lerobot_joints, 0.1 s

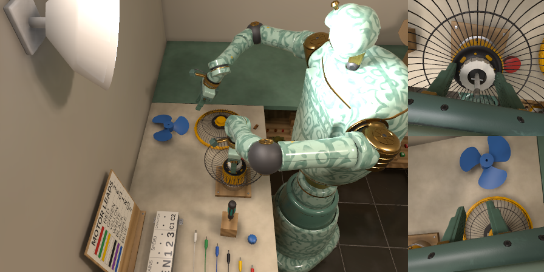R joints 75 56 -79 113 -151 92 34, 511 -269 1010, 42 -2 -91, -6 -100 0, 36. L joints 102 8 -121 101 -108 71 -123, 391 14 942, 0 1 -100, -23 -97 -1, 66. Torso joints 391. Base. Camera 552 761 1964, -4 -66 -75, -100 8 -2
{"right_j1.pos": 74.7, "right_j2.pos": 56.2, "right_j3.pos": -78.6, "right_j4.pos": 112.9, "right_j5.pos": -151.2, "right_j6.pos": 91.6, "right_j7.pos": 34.4, "right_grip.pos": 33, "left_j1.pos": 101.8, "left_j2.pos": 8.1, "left_j3.pos": -120.6, "left_j4.pos": 100.9, "left_j5.pos": -108.1, "left_j6.pos": 70.9, "left_j7.pos": -122.7, "left_grip.pos": 60, "t1.pos": 390.8, "forward.pos": 0.0, "left.pos": 0.0, "turn_left.pos": 0.0}

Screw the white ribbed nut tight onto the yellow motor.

{"right_j1.pos": 74.7, "right_j2.pos": 56.2, "right_j3.pos": -78.6, "right_j4.pos": 112.8, "right_j5.pos": -151.2, "right_j6.pos": 91.6, "right_j7.pos": 34.4, "right_grip.pos": 33, "left_j1.pos": 100.1, "left_j2.pos": 9.2, "left_j3.pos": -118.6, "left_j4.pos": 101.1, "left_j5.pos": -110.8, "left_j6.pos": 73.5, "left_j7.pos": -96.0, "left_grip.pos": 60, "t1.pos": 390.8, "forward.pos": 0.0, "left.pos": 0.0, "turn_left.pos": 0.0}
